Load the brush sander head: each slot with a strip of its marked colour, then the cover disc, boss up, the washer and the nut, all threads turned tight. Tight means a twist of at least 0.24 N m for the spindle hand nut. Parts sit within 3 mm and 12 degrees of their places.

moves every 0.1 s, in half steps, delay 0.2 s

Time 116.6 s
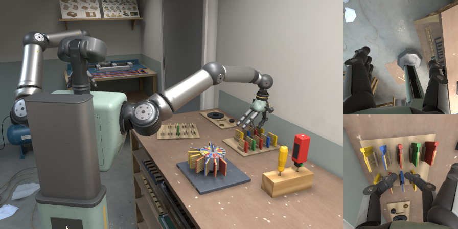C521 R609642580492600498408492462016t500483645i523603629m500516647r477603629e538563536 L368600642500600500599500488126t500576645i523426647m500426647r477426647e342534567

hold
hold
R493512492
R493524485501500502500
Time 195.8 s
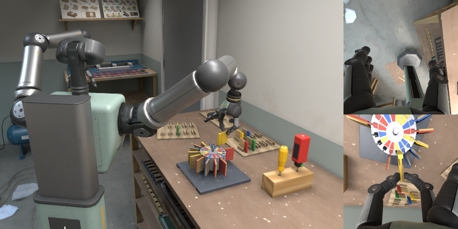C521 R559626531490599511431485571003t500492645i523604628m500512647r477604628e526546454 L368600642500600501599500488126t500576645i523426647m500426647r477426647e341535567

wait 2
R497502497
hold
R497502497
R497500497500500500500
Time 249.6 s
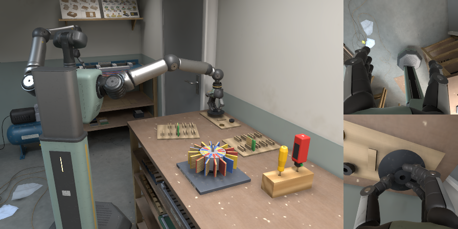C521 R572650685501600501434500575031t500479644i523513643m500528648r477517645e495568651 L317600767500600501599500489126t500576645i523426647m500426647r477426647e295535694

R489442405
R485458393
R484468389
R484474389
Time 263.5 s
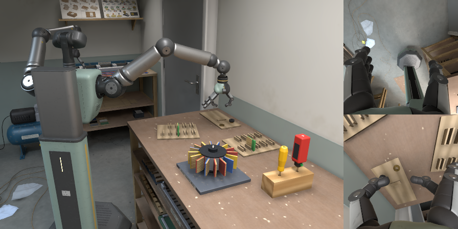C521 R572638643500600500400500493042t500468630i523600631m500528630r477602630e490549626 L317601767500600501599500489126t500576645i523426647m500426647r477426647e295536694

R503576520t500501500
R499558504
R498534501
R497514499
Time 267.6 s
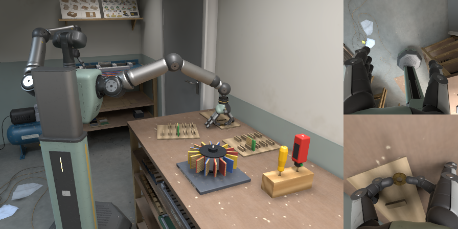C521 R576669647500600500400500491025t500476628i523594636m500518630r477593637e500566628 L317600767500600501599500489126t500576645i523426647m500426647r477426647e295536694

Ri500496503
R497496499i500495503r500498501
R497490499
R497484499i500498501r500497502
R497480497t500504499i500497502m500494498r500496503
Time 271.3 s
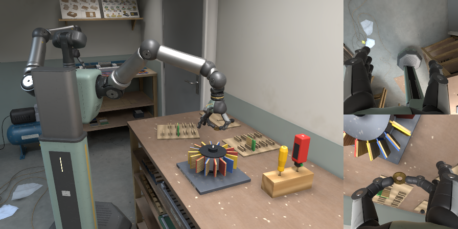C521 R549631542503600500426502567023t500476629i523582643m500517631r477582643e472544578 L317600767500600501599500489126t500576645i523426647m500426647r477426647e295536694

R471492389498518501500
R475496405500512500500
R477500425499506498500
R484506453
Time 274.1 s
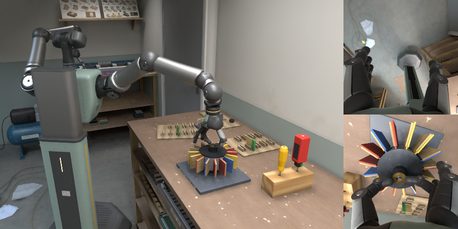C521 R543635516504600499434503576023t500476629i523582643m500517631r477582643e473555568 L317600767500600501599500489126t500576645i523426647m500426647r477426647e296536694

hold
R497502499
R497504497
R497506497
R497504499
hold
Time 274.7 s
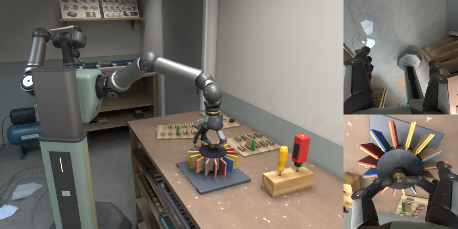C521 R542636515504600500434503576023t500476629i523582643m500517631r477582643e473555567 L317600767500600501599500489126t500576645i523426647m500426647r477426647e296536694

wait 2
Rt500502499m500497498
Rt500499500m500499500
Rm500501500
hold
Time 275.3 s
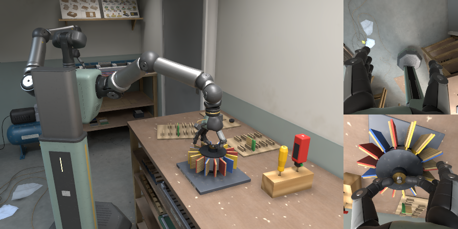C521 R542637516504600499435503576023t500476629i523582643m500517631r477582643e473555567 L317600767500600501599500489126t500576645i523426647m500426647r477426647e296536694

Rt500498500i500501499m500502500r500501499
Rt500496500i500510494m500507500r500511494
Rt500493501i500512493m500510500r500515490
Rt500493501i500512493m500510500r500515490
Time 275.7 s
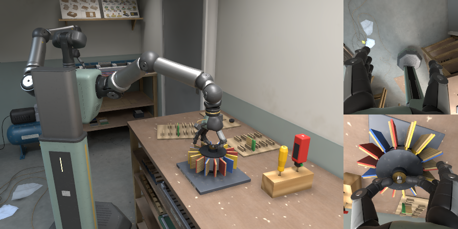C521 R542637516504600499435503576029t500474629i523587640m500521631r477587640e473555567 L317600767500600501599500489126t500576645i523426647m500426647r477426647e296536694

Rt500496500i500512492r500511492
Rr500507494
Rt500500499i500506495
Rr500501499
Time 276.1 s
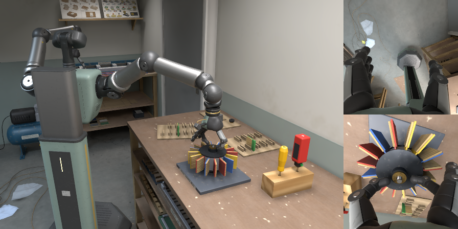C521 R543637516504600499435503576042t500469629i523600632m500528631r477601631e473555567 L317600767500600501599500489126t500576645i523426647m500426647r477426647e296536694

hold
Ri500503497r500502498
Rr500504496
R499496498
R499490498r500503498
R497482499
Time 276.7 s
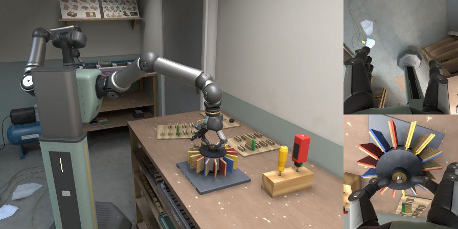C521 R543637516504600499435503576042t500469629i523600631m500529631r477599633e473555568 L317600767500600501599500489126t500576645i523426647m500426647r477426647e296536694

R496470499r500504496
R495454497r500502498
R497452497r500502498
R497464499
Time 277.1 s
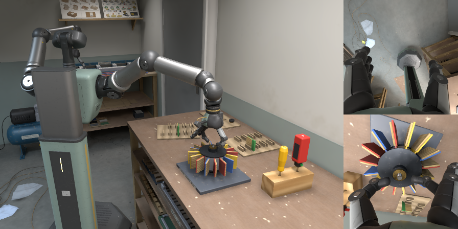C521 R543632516504600499435503576042t500469629i523600631m500529631r477601630e473553569 L317600767500600501599500489126t500576645i523426647m500426647r477426647e296536694

R499480498
hold
hold
hold
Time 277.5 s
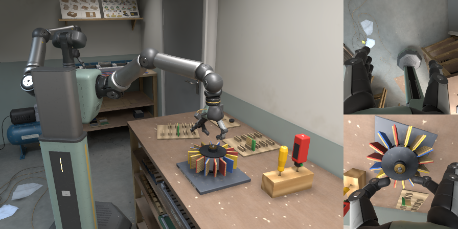C521 R543625515503600499435503576042t500469629i523600631m500529631r477603629e474552570 L317600767500600501599500489126t500576645i523426647m500426647r477426647e296536694

hold
Rt500498502i500502498m500502502
Rt500490511i500495504m500511510
Rt500473517i500485510m500528516
Rt500463515i500478513m500534514
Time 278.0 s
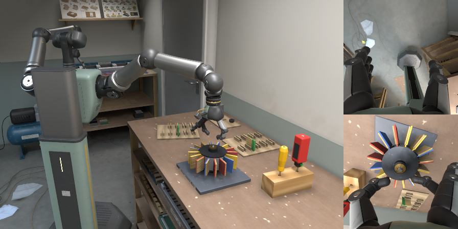C521 R543625516504600499434503576048t500467632i523599633m500532634r477603629e473552570 L317600767500600501599500489126t500576645i523426647m500426647r477426647e296536694

Rt500466507i500484509m500529507
Ri500492503
Rt500489498i500500499m500510499
Ri500503497
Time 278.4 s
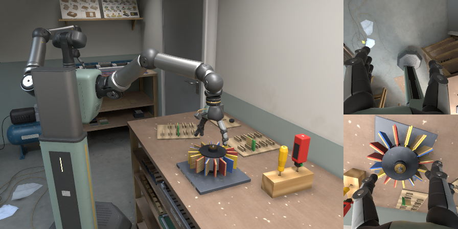C521 R543625515504600499434503576124t500427646i523573649m500569648r477603629e473552570 L317600767500600501599500489126t500576645i523426647m500426647r477426647e296536694

Ri500505497
R499492503t500503500i500498498m500497500
R501484508t500507500i500495498m500492500
R507478527t500510500i500491498m500489500
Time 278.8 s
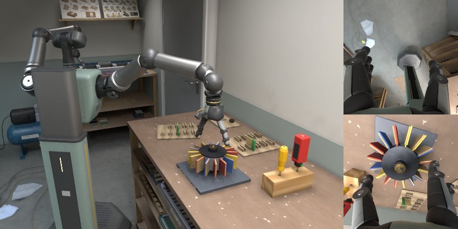C521 R543625516504600500434503575126t500426645i523573649m500573647r477603629e473552571 L317600767500600501599500489126t500576645i523426647m500426647r477426647e296536694

R516476554500502500500t500510499i500493497m500490499
R525482582502504499500t500509499i500493498m500490499
R534490602502506499500t500507499i500492499m500490499
R537496612502506499500t500506500i500491500m500489500
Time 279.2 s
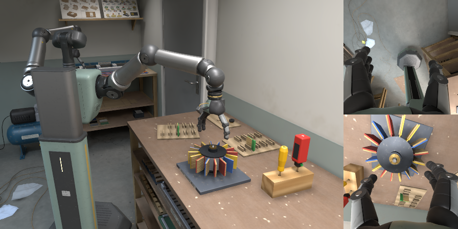C521 R547621530504600500436503577102t500438645i523560647m500558647r477603629e473547575 L317600767500600501599500489126t500576645i523426647m500426647r477426647e296536694

R538502614502506499500t500506500i500490500m500489500
R538504614501506497500t500507500i500489500m500488500
R539504616501508497500t500508500i500488500m500488500
R538504614504508499500t500509500i500488500m500488500
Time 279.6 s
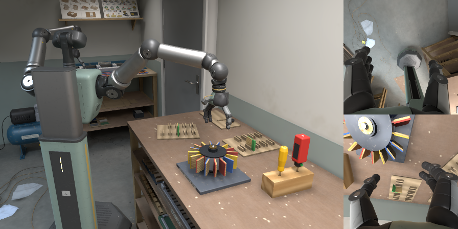C521 R555622552505600500440503580085t500444645i523550647m500546646r477603629e474542583 L317600767500600501599500489126t500576645i523426647m500426647r477426647e295536694

R539506616504508499500t500509500i500488500m500489500
R538504614501508497500t500509500i500488500m500495500
R537504616501508497500t500509500i500495500m500495500
R536504614503508497500t500509500i500495500
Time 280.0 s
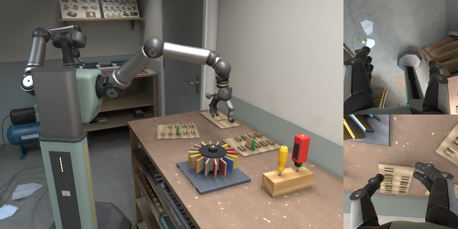C521 R565623581506600501446503584063t500454645i523535647m500534646r477603629e478542590 L317600767500600501599500489126t500576645i523426647m500426647r477426647e295536694

R538504614503508497500t500510500
R538504614501508497500t500501500i500499500m500499500
R539504616501508497500t500506499i500493499m500494499r500498502
R538504614503508497500t500501500i500499500m500499500r500500501
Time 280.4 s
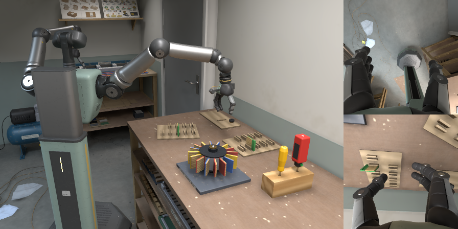C521 R572625603507600501450502587053t500462645i523532647m500532646r477603629e485545601 L317600767500600501599500489126t500576645i523426647m500426647r477426647e295536694

R538504614503508497500t500505500m500501500
R537504616501506497500t500505499i500498500m500499500r500499500
R537504616501506497500t500511498i500493499m500493499r500496503
R537510618502506499500t500502500i500501500m500501500r500501499
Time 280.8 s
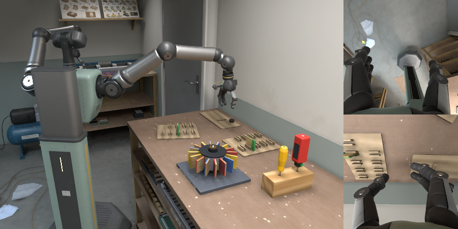C521 R581626628509600502456502590048t500465645i523530646m500530646r477601630e492551618 L317600767500600501599500489126t500576645i523426647m500426647r477426647e295536694

R536518614504506499500r500502498
R532536603m500505501r500506495e519564570
R526556584501502497500r500504496
R518572559
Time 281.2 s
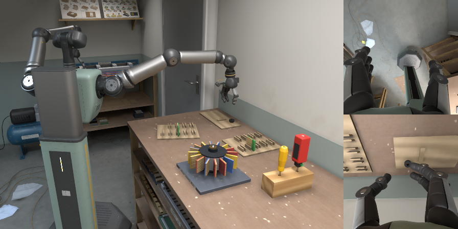C521 R589633655509600502460502592046t500468645i523531646m500531646r477599632e497564637 L317601767500600501599500489126t500576645i523426647m500426647r477426647e295536694

R509582533r500502498
R503570514
R499546503
R497524499
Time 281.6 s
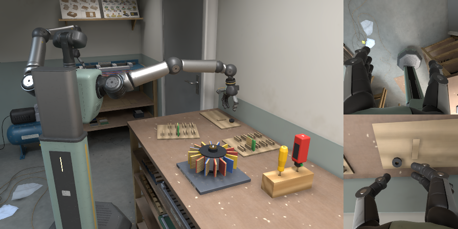C521 R592649661510599502461502592047t500467645i523531646m500531647r477602629e500575642 L317600767500600501599500489126t500576645i523426647m500426647r477426647e295535694

hold
hold
hold
hold
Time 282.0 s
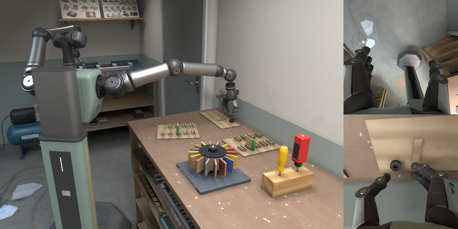C521 R592651661510599502461502592047t500467645i523531646m500531647r477602629e501576641 L317600767500600501599500489126t500576645i523426647m500426647r477426647e295535694

hold
R494496496
hold
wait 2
R498504494500504500500
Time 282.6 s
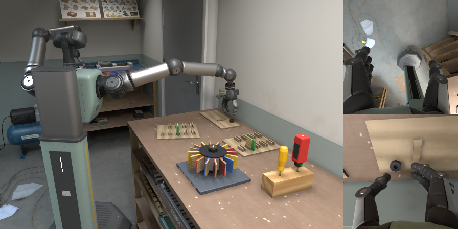C521 R592651661510599502461502592047t500467645i523531646m500531647r477602629e500576641 L317600767500600501599500489126t500576645i523426647m500426647r477426647e295535694

R499512492502508499500
R503524484504518499500
R504534482503524497500
R504538482501518497500
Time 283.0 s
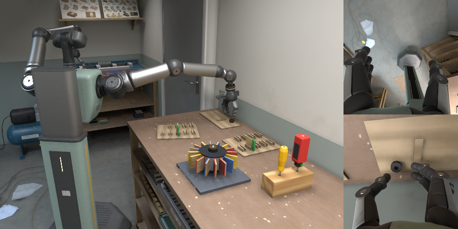C521 R593655659511599503470501595047t500467645i523531646m500531647r477602629e501577640 L317600767500600501599500489126t500576645i523426647m500426647r477426647e295535694

R501532491502508499500
R498526494
R496516499
R495506497
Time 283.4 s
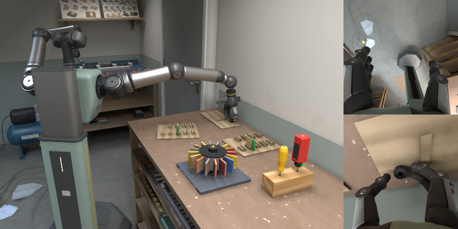C521 R594662658512599503476500597047t500467645i523531646m500531647r477602629e502581639 L317600767500600501599500489126t500576645i523426647m500426647r477426647e295535694

R495500497
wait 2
Rt500503500i500497500m500496500
Rt500507500i500493500m500493500
Rt500510500i500490500m500490500
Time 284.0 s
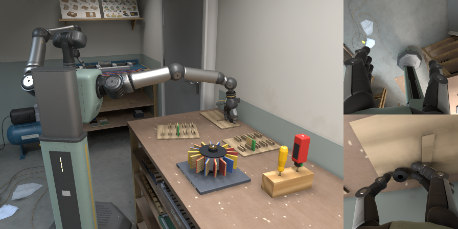C521 R593663658512599503475500597046t500467645i523531646m500531647r477602629e502582639 L317600767500600501599500489126t500576645i523426647m500426647r477426647e295535694

Rt500512500i500489500m500489500
Rt500503500i500499500m500499500
Rt500506498i500496499m500495498r500498502
Rt500514495i500491497m500488496r500494505
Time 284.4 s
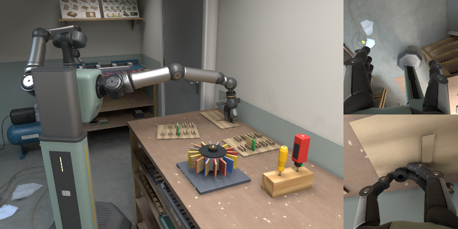C521 R593663658512599503475500597030t500476645i523521646m500523647r477602629e502582638 L317600767500600501599500489126t500576645i523426647m500426647r477426647e295535694

Rt500522491i500483494m500481493
Rt500521491m500480493r500494505
Rt500521491i500489496m500476491r500494505
Ri500493498m500475491r500493505
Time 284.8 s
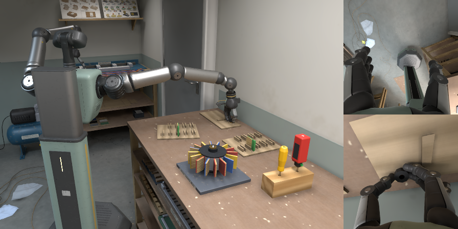C521 R593663658512599503475500597026t500481643i523510643m500524647r477596634e502582638 L317600767500600501599500489126t500576645i523426647m500426647r477426647e295535694

Rt500518493i500498500m500476491r500493505
Rt500513495i500504502m500479493r500494504
R497490497m500478493r500494504
R497478497i500503501
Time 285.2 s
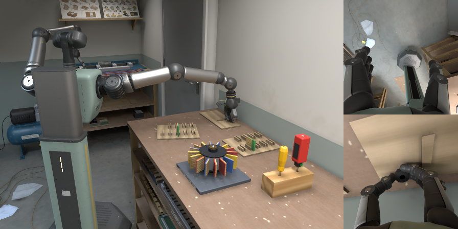C521 R593663658512599503475500597026t500481643i523509643m500524647r477589640e502582638 L317600767500600501599500489126t500576645i523426647m500426647r477426647e295535694

R497460497500498500500t500513496i500501501
R494442494500494500500
R489428479500488500500r500500499
R481422456501480497500
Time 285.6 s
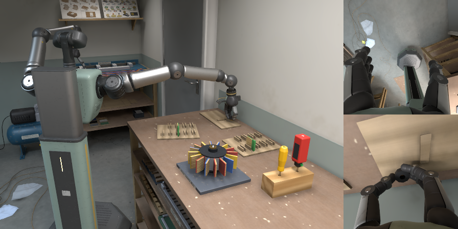C521 R594656657512599503473500596026t500481644i523509643m500524647r477585642e502578639 L317600767500600501599500489126t500576645i523426647m500426647r477426647e295535694

R475428430502472499500t500512495i500502500r500499500e490444451
R468444411502466499500t500514494i500501500m500477491r500496502e494462439
R466460404500464500500t500516494i500499500m500475491r500494503e496476432
R464472405500462500500t500518493i500498500m500473490e495480428
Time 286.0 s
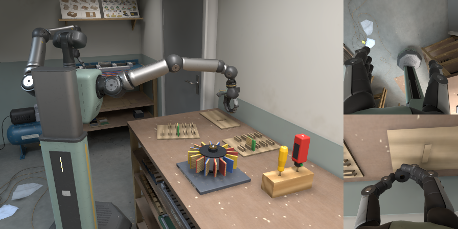C521 R588641642511599507452499588026t500481644i523509643m500524647r477583643e500567627 L317600767500600501599500489126t500576645i523426647m500426647r477426647e295536694

R464480405501460502500e490482425
R463484401501456502500t500519492i500497499m500472489r500498501e484478427
R457484390500448500500t500518492i500498499e479476425
R454484381500442500500e474474429
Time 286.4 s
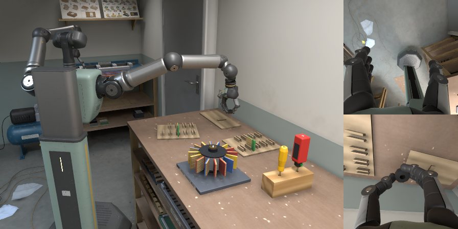C521 R582637625508599511430498572025t500481644i523508643m500524647r477579645e497562609 L317600767500600501599500489126t500576645i523426647m500426647r477426647e295536694

R454484381501440502500t500517493i500499500m500473490
R454484381501438502500
R456484382501436502500
R457484384501436502500
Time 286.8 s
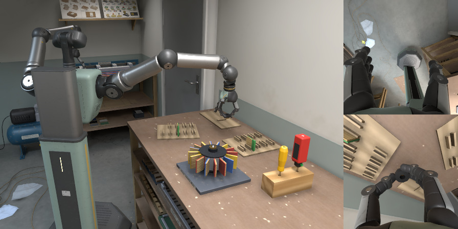C521 R573634599502599514406497534025t500481644i523508643m500524647r477578645e491556595 L317600767500600501599500489126t500576645i523426647m500426647r477426647e295536694

R457484384501438502500
R456482382501438502500
R456484382500438500500t500516494i500499500
R456482380498440501500
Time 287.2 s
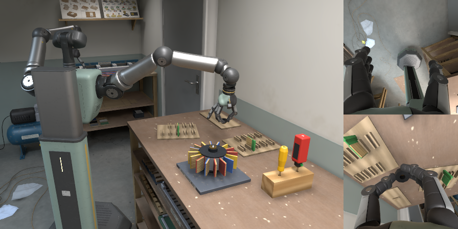C521 R564631575494599514401495487025t500481644i523508643m500524647r477578645e487553590 L317600767500600501599500489126t500576645i523426647m500426647r477426647e295536694

R455484384498444501500
R455486384498446501500
R455484384500450500500
R455484384501456502500t500515494i500501500m500474490
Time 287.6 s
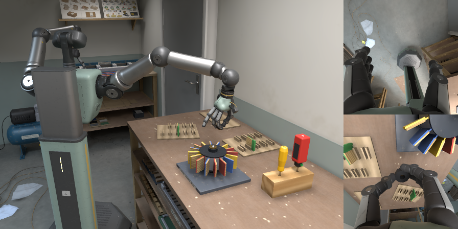C521 R555628549488599509416494446026t500481644i523508644m500524647r477578645e485553585 L317600767500600501599500489126t500576645i523426647m500426647r477426647e295536694

R456486382498460501500
R460492393498468501500
R464496413498478501500
R475502437498488501500t500514495i500502501m500475491r500499500
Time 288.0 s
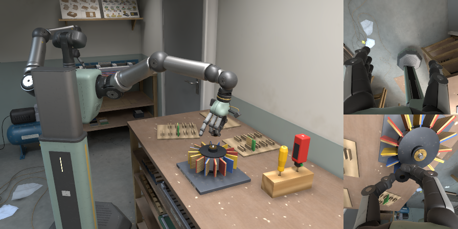C521 R545625522485599504437493422026t500481644i523509643m500524647r477578645e483559576 L317600767500600501599500489126t500576645i523426647m500426647r477426647e295536694

R484508463t500510497i500505502m500478492
R492510484500500500500
R496504493
hold
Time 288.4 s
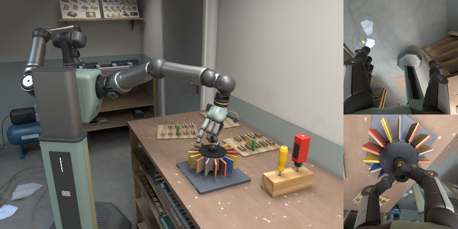C521 R543626516484599503440493420026t500480645i523510644m500524647r477577645e483564571 L317600767500600501599500489126t500576645i523426647m500426647r477426647e295536694

hold
R500500500499500496500
R501504504497500492500
R502508506497500492500
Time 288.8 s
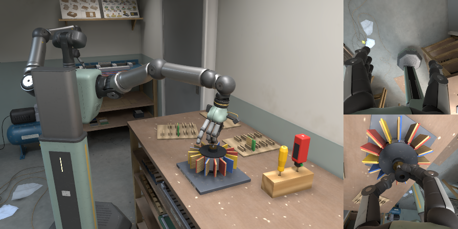C521 R543627516485599503440493420026t500480645i523510644m500524647r477577645e482564571 L317600767500600501599500489126t500576645i523426647m500426647r477426647e295536694

R501510504
R500512500
R499512498
hold
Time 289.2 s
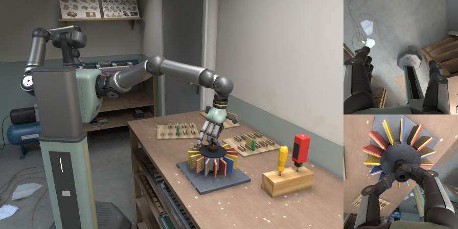C521 R544629516488599502440494420026t500480645i523510644m500524647r477577645e481561572 L317601767500600501599500489126t500576645i523426647m500426647r477426647e295536694

R497500499t500511496i500501500r500501500
Rt500513495i500499500m500478492
Rt500511496i500501500m500479492
R497500499502504499500t500513495i500500501m500477492
R499500498502524499500t500512496i500501501m500478492
R499500498500548500500t500514495i500499500m500476491
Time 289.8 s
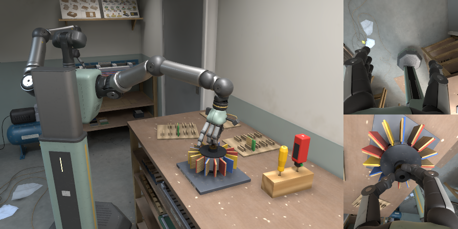C521 R544630516488599502439494421026t500480645i523511644m500524647r477578645e481561572 L317600767500600501599500489126t500576645i523426647m500426647r477426647e295536694

R501502497499574503500t500516494i500498499m500475491
R501502497501594502500m500475490e514540491
R501502496500606500500t500514495i500499500m500476491
R501502496501612502500t500515494m500475491
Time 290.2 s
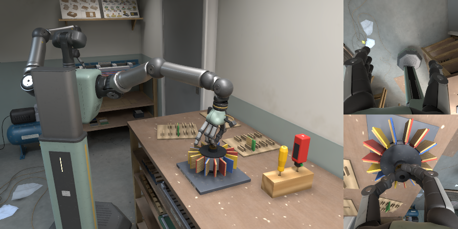C521 R544630516490599507412494453026t500481645i523510644m500524647r477578645e483566570 L317601767500600501599500489126t500576645i523426647m500426647r477426647e295536694

R501502496501616502500e501518491
R501502496499616503500e493498492
R501502496499616503500t500514495i500498499m500477492
R501502496501614502500
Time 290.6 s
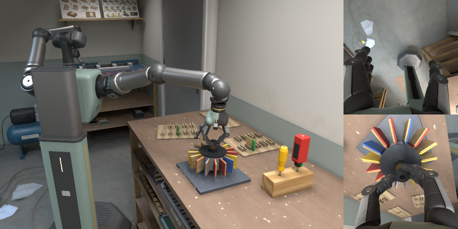C521 R544630515500599512410495544026t500481644i523510644m500524647r477578645e482569568 L317600767500600501599500489126t500576645i523426647m500426647r477426647e295536694

R501502496500616500500
R501502497500616500500t500513495m500475490
R501502497501614502500e494496496
R502502499501614502500m500473490e479478488
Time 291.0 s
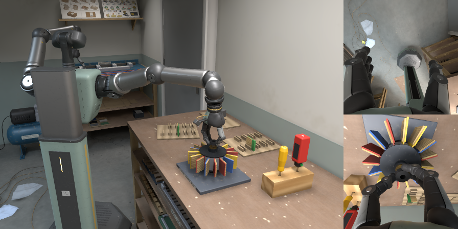C521 R544630514508599508465495593026t500482644i523511644m500525647r477578645e482570567 L317601767500600501599500489126t500576645i523426647m500426647r477426647e296536694

R500502500501616502500e466466482
R500502500501614502500e465468482
R502502499501612502500t500515494e476474491
R502502499498612501500t500516494m500474490e485478499
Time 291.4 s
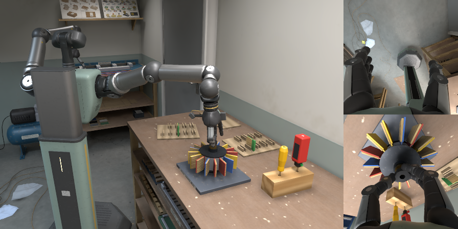C521 R543630514511599499557494582026t500481644i523510644m500524647r477578645e476564564 L317601767500600501599500489126t500576645i523426647m500426647r477426647e296536694

R502502499498612501500e501484508
R502502499500614500500e513490519
R502502499500612500500e523498526
R502502499500606500500e531504530
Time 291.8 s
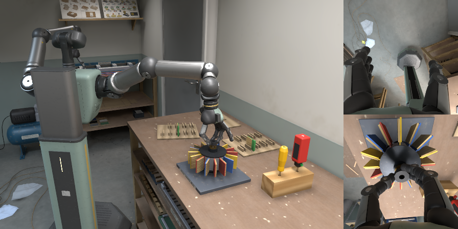C521 R542630515506599490599495513025t500480645i523509644m500523647r477578645e475561565 L317601767500600501599500489126t500576645i523426647m500426647r477426647e296536694

R502502499500588500500e530508526
R501500497500566500500e526512521
R501500497500538500500
hold
